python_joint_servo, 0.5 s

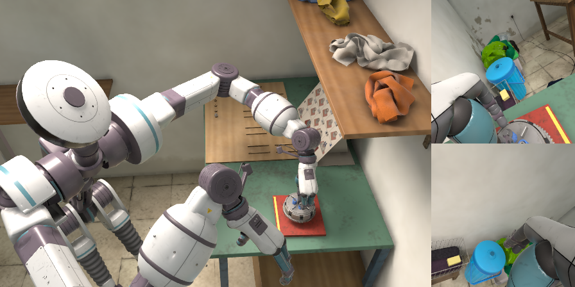R joints 108 14 -58 105 52 -114 70, 687 100 458, 0 1 -100, 100 0 0, 119, tips 21 -14 152, 30 130 154, 6 130 155. L joints -10 80 25 105 103 -54 -40, 560 548 127, 0 0 -100, -75 67 0, 6, tips 22 -39 153, 24 -77 155, 9 -54 88. Torso joints 473. Base. Camera 959 -335 1351, -50 52 -69, 75 66 -4
right.servo_j([1.892, 0.251, -1.015, 1.828, 0.903, -1.984, 1.225])
right.gripper.move(0.119)
right.move_thumb(0.021, -0.014, 0.152)
right.move_index(0.030, 0.130, 0.154)
right.move_middle(0.006, 0.130, 0.155)
left.servo_j([-0.171, 1.390, 0.444, 1.829, 1.791, -0.935, -0.702])
left.gripper.move(0.006)
left.move_thumb(0.022, -0.039, 0.153)
left.move_index(0.024, -0.077, 0.155)
left.move_middle(0.009, -0.054, 0.088)
torso.move(0.473)
base.move(0.000, 0.000, 0.000)

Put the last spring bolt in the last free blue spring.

left.servo_j([-0.169, 1.383, 0.473, 1.837, 1.785, -0.965, -0.688])
left.gripper.move(0.009)
left.move_thumb(0.022, -0.037, 0.153)
left.move_index(0.023, -0.078, 0.155)
left.move_middle(0.009, -0.054, 0.092)
